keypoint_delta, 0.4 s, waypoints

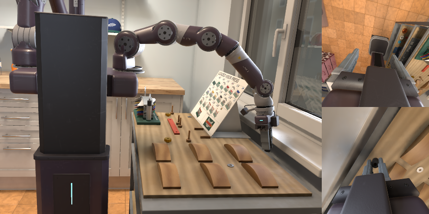R 433 386 1063, 17 98 -13, -61 0 -79, 20. L -486 165 1487, 0 100 0, 99 0 14, 94. Base. Camera 455, 1 24 97, 100 -6 0

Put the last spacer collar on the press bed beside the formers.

R445467562485500487511499518 L499500500 B500500500
